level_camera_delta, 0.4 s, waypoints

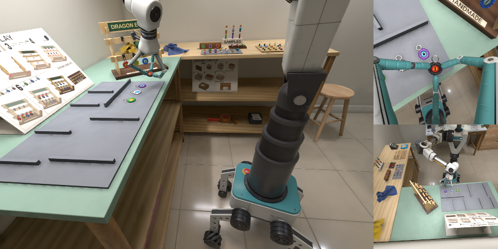R -184 278 789, -19 92 35, 89 1 46, 28, tips 0 -20 165, 18 10 166, -18 10 166. Base. Camera 1143, -3 58 82, 100 5 0

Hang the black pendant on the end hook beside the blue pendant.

R497471660534535548485t500508497i486494493m514493493 B500499500
